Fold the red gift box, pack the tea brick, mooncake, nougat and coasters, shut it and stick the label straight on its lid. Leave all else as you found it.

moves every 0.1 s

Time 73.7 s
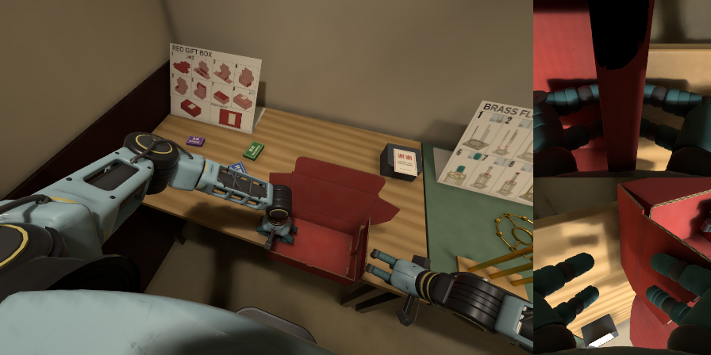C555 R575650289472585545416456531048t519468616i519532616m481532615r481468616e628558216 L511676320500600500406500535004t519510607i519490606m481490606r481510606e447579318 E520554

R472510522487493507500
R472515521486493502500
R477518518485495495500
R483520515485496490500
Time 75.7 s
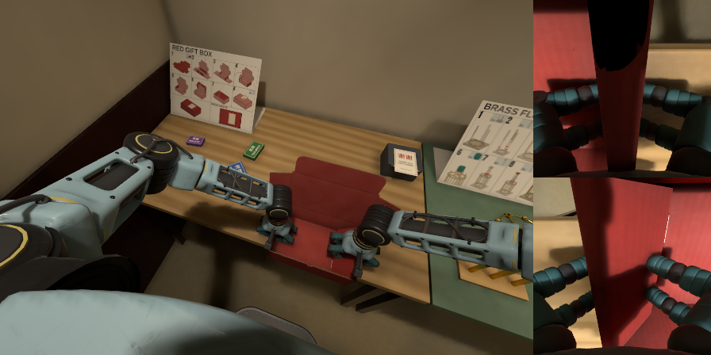C555 R564667301500600501406500533040t519472612i519528613m481531615r481473611e609565262 L511676320500600500406500535004t519510607i519490606m481490606r481510606e447579317 E520554

R504511498499500498500t500504498i500494498
R503509498499500498500t500502498i500495498m500495498r500504499
R503508498499500497500t500502499i500496498m500495497r500503498
R503507499499500497500t500503497i500496497m500495495r500504497
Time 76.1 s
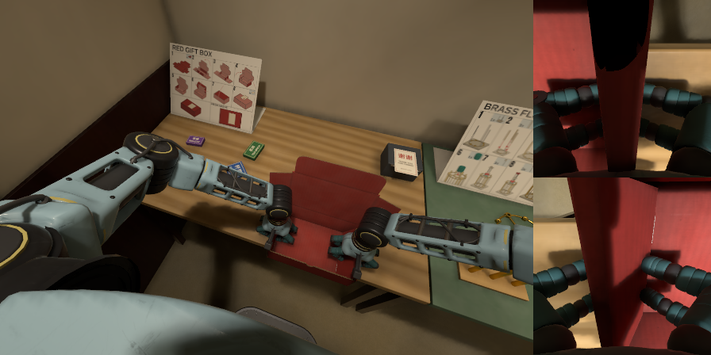C555 R566671301503600499406503534031t519476610i519523610m481525612r481477610e608566262 L511676320500600500406500535004t519510607i519490606m481490606r481510606e447579317 E520554

R503506499t500504498i500496497m500495495r500504497
R503505499500500498500t500505498i500496497m500496496r500505497
hold
Rt500503499i500497499m500497498r500504499
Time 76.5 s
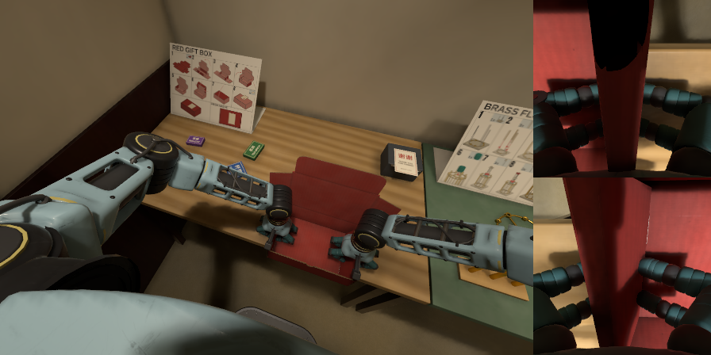C555 R566672300505600499406505534023t519481608i519520607m481521608r481481607e607567263 L511676320500600500406500535004t519510607i519490606m481490606r481510606e447579317 E520554

Ri500496499m500496498
R500500500t500503499i500495499r500504499 L500500500500500500500
Ri500495498m500495497r500504498
Ri500494498m500495497r500505498
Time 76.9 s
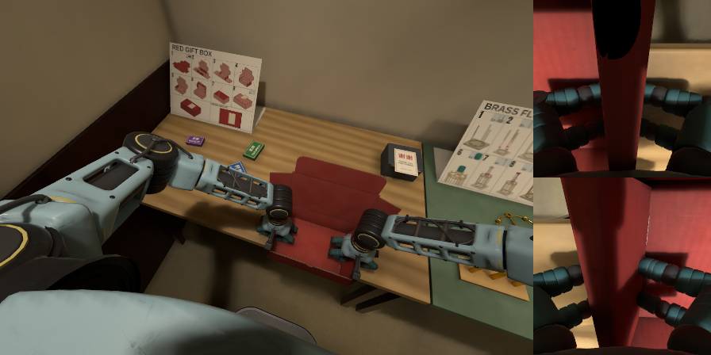C555 R566672300505600499406505534022t519482608i519520607m481521608r481482607e607567262 L511676320500600500406500534004t519510607i519490606m481490606r481510606e447579317 E520554

Rt500503498m500494497r500505497
Rt500504498i500493498m500494497r500506497
Ri500493497m500494497r500507496
Rm500494497 L498505499500501500500
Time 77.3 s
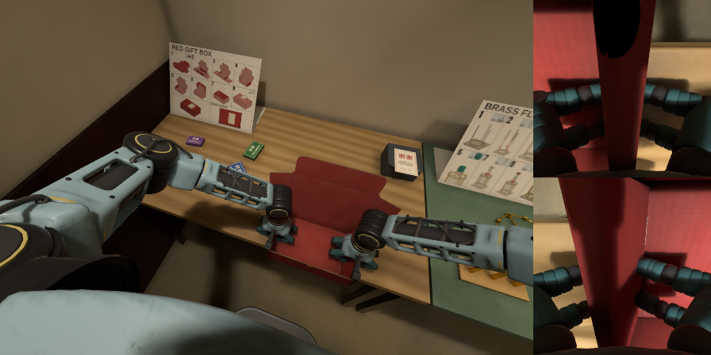C555 R566672300505600499406505534020t519482607i519518607m481519607r481483607e607567262 L511676320500600500406500534004t519510607i519490606m481490606r481510606e447579317 E520554

Rt500505497i500493496m500494496r500508495 L496508499500502500500
Ri500492496m500493496 L496508499
Rr500509494 L496508499
Ri500491495
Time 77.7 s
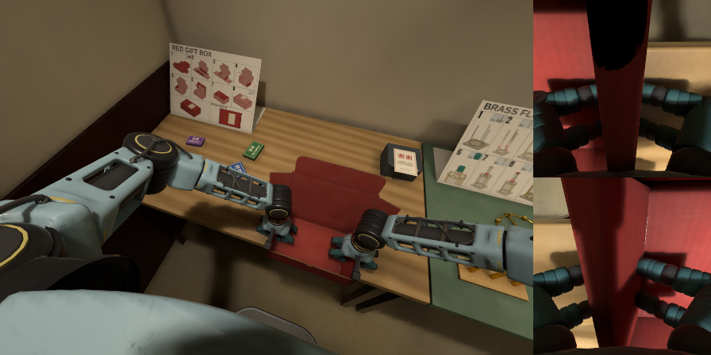C555 R566672300505600499406505534019t519483607i519518607m481519607r481483607e607567263 L511676320500600500406500535004t519510607i519490606m481490606r481510606e447579317 E520554

hold
Rt500505497m500493496
hold
hold
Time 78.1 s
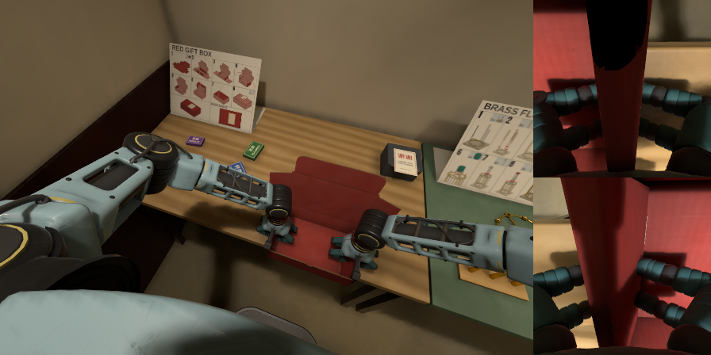C555 R566672300505600499406505534019t519483607i519518606m481519607r481483607e607567263 L511676320500600500406500535004t519510607i519490606m481490606r481510606e447579317 E520554

R500500500
R501500499499499500500
R502500499
R502501499
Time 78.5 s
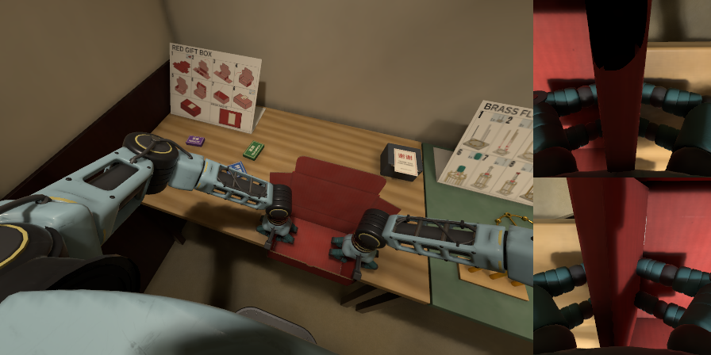C555 R567672300504600498406505533018t519484607i519518606m481518607r481484607e607567262 L511676320500600500406500535004t519510607i519490606m481490606r481510606e447579317 E520554

R503501499i500492496
hold
R503501499
hold
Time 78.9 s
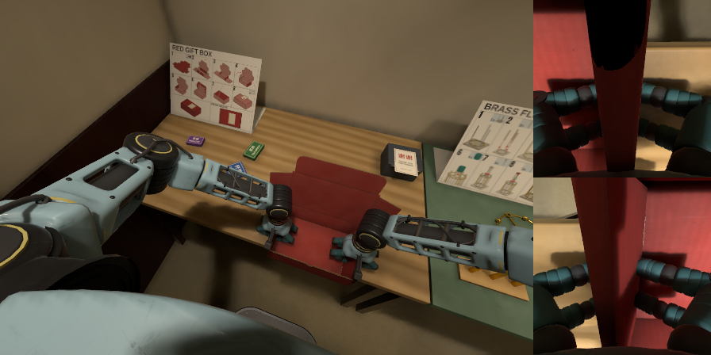C555 R567673300504600498406505533017t519485606i519518606m481518607r481485606e607567262 L511676320500600500406500535004t519510607i519490606m481490606r481510606e447579317 E520554

hold
Rt500504497i500490495m500492496r500508495
Rt500506496i500488493m500489494r500510493
Rt500506495i500487492m500489493r500511492
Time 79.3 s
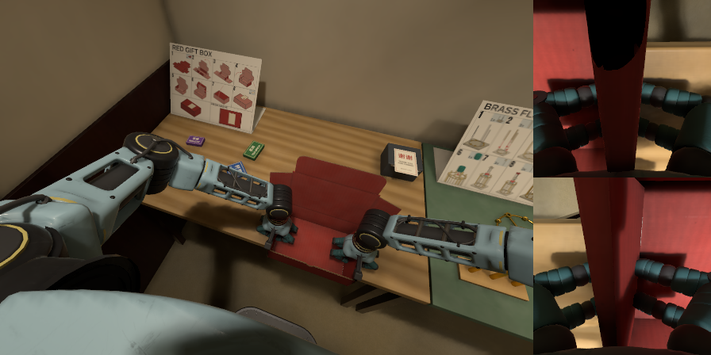C555 R567673300505600498406505533013t519486606i519515605m481516606r481486606e607567262 L511676320500600500406500535004t519510607i519490606m481490606r481510606e447579317 E520554

R502500499500500500500i500489493m500490494
Rt500504496i500491495m500493496
Ri500494497m500496499r500506496
Rt500508496i500491497m500493499r500510496
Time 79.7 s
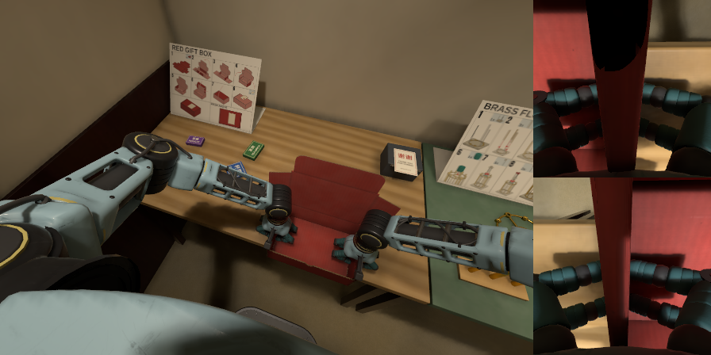C555 R568673300505600498406505534006t519489606i519511604m481511604r481490603e607567262 L511676320501600500406500535004t519510607i519490606m481490606r481510606e447579317 E520554

Rt500508495m500493498
Rm500493497
Ri500490494m500492496r500510494
R498499500i500490493m500492495r500510493
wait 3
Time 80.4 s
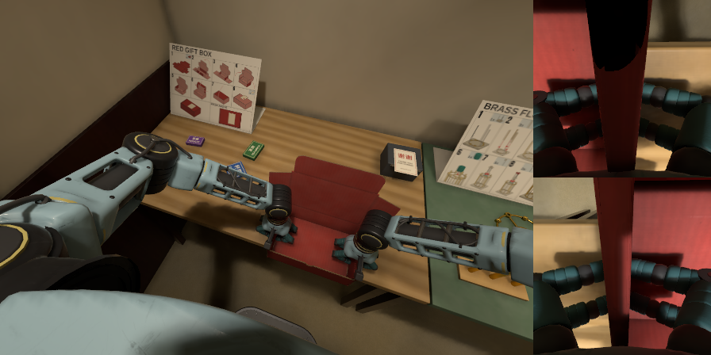C555 R568673300504600499406505534004t519491606i519510605m481510606r481491605e607567262 L511676320500600500406500535004t519510607i519490606m481490606r481510606e447579317 E520554

R498503500t500504497i500493496m500496498r500507496
R498506500t500503498i500495497m500498499r500505497
R498509500t500502499i500497499m500500501r500503499
R498512500t500501499i500498499m500501501r500502499
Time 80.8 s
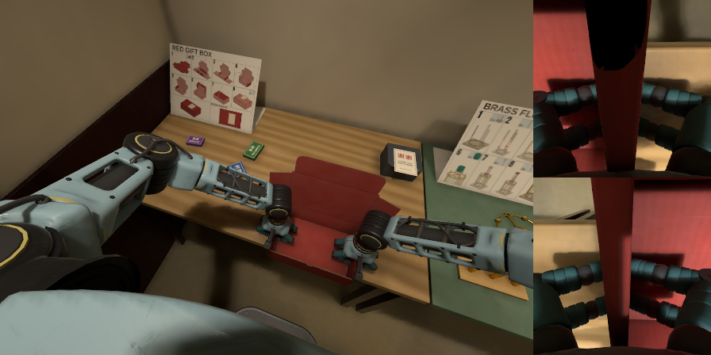C554 R568674300504600499406505534004t519490606i519511605m481511606r481490604e607568262 L511676321500600500406500535004t519510607i519490606m481490606r481510606e447579318 E520554

R498515500i500499500m500502502r500502501
R498517500t500500501m500500499r500501501
R498514500i500499501
R498512500i500500501
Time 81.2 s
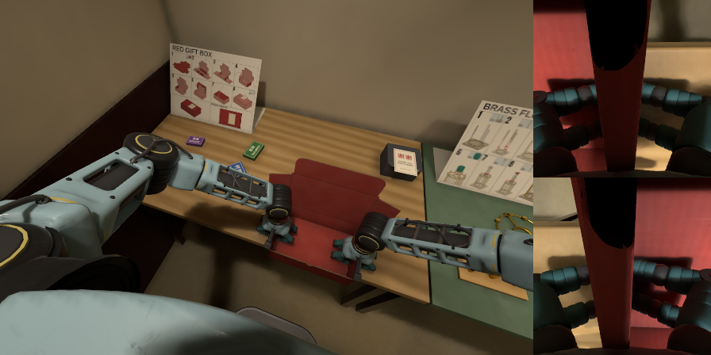C554 R568676301504600499406504534006t519489606i519511605m481512606r481489606e606570263 L511676321500600500406500535004t519510607i519490606m481490606r481510606e447580318 E520554

Rt500500501r500501501
R498509500m500501500
R499502500500500501500i500500501
R499494499501500503500r500501500
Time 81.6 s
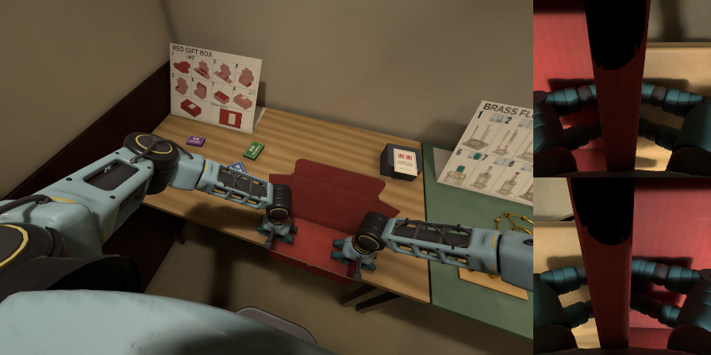C554 R568676300503600499406504534007t519489607i519512606m481513606r481489607e606570262 L511676321500600500406500535004t519510607i519490606m481490606r481510606e447579318 E520554

R499493499501500504500t500502499i500498500m500499500r500503499
R499495500t500502499r500503499
R499502500501500502500
R499509500t500502500i500497499
